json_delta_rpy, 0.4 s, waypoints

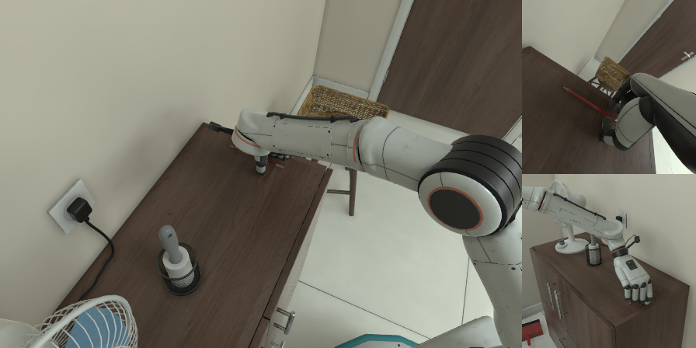R 737 184 1, 0 0 -100, 67 -74 0, 10, tips 24 44 154, 25 89 157, 9 62 105, -14 57 94, -30 55 85. Camera 149 459 797, 56 -24 -80, -35 -93 3

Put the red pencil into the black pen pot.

{"arm": {"position": {"x": -0.4, "y": -0.5, "z": -6.7}, "rotation": {"roll": 0.0, "pitch": -0.1, "yaw": 0.0}, "grip": 0.07, "thumb": {"thumb_x": 0.0, "thumb_y": 1.6, "thumb_z": 0.0}, "index": {"index_x": 0.4, "index_y": -0.6, "index_z": -0.3}, "middle": {"middle_x": -0.2, "middle_y": 0.2, "middle_z": 0.7}, "ring": {"ring_x": -0.1, "ring_y": -0.2, "ring_z": 0.8}, "little": {"little_x": -0.1, "little_y": 0.0, "little_z": 0.2}}}
